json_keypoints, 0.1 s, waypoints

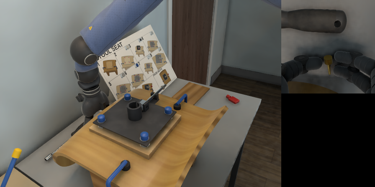R 578 -834 4, -3 4 -100, -79 -61 0, 20, tips 0 -22 159, 15 20 160, -15 21 160. Base. Camera 601 -107 625, -21 -81 -54, -95 29 -7
{"arm": {"points": [581.8, -838.8, 123.9, 593.4, -821.5, 4.0, 561.7, -846.2, 4.1], "thumb": [0.0, -22.2, 158.5], "index": [15.2, 20.3, 159.7], "middle": [-15.2, 20.7, 160.1]}, "base": [0.0, 0.0, 0.000]}

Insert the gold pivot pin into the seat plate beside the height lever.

{"arm": {"points": [585.3, -840.5, 126.9, 596.8, -824.1, 6.9, 568.7, -853.0, 7.0], "thumb": [0.0, -22.3, 158.6], "index": [15.2, 20.6, 159.0], "middle": [-15.2, 21.1, 160.3]}, "base": [-0.1, 0.0, -0.001]}
